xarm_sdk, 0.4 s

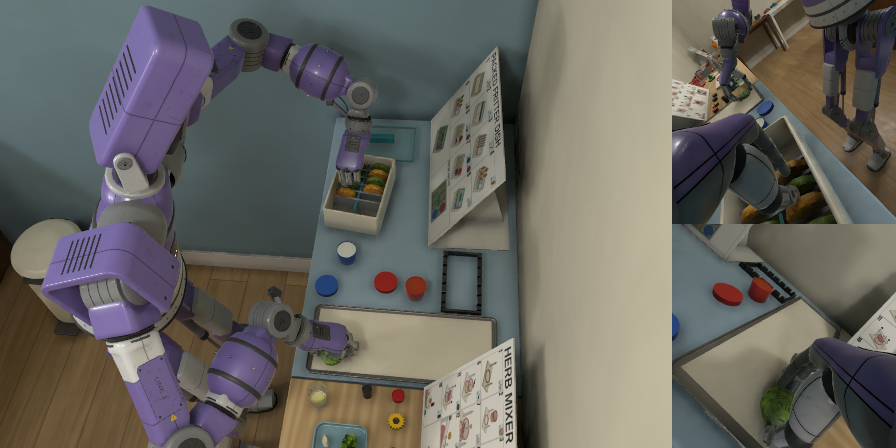R 363 -120 18, 0 0 -100, 99 12 0, 45, tips 15 15 124, 24 74 125, 6 76 125, -10 41 58. L 383 320 75, -2 3 -100, 22 98 3, 6, tips 16 -32 124, 16 -61 125, 7 -44 70, -10 -41 62. Base. Camera 512 -770 1395, -9 58 -81, 100 5 -8
right.set_servo_cartesian([363.5, -120.5, 18.3, -179.9, 0.2, 96.9])
right.set_gripper_position(400)
right.move_thumb(15.4, 15.1, 124.0)
right.move_index(23.5, 74.5, 125.0)
right.move_middle(5.9, 76.1, 124.9)
right.move_ring(-9.7, 41.0, 58.3)
left.set_servo_cartesian([382.9, 320.5, 75.2, 178.5, -1.4, 167.5])
left.set_gripper_position(51)
left.move_thumb(15.9, -31.9, 124.3)
left.move_index(16.1, -61.5, 125.5)
left.move_middle(6.7, -43.7, 70.1)
left.move_ring(-9.7, -41.1, 62.2)
base.move(0.0, 0.0, 0.0)

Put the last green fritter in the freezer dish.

right.set_servo_cartesian([363.5, -120.3, 23.9, -179.9, 0.2, 96.9])
right.set_gripper_position(260)
right.move_thumb(14.9, 22.6, 123.6)
right.move_index(23.3, 70.9, 125.0)
right.move_middle(6.8, 71.9, 124.9)
right.move_ring(-9.7, 41.3, 57.8)
left.set_servo_cartesian([382.9, 320.6, 78.5, 178.5, -1.4, 167.5])
left.set_gripper_position(60)
left.move_thumb(14.9, -30.9, 124.3)
left.move_index(15.1, -62.4, 125.5)
left.move_middle(6.7, -43.5, 73.0)
left.move_ring(-9.7, -39.8, 65.8)
base.move(0.0, -0.1, 0.0)
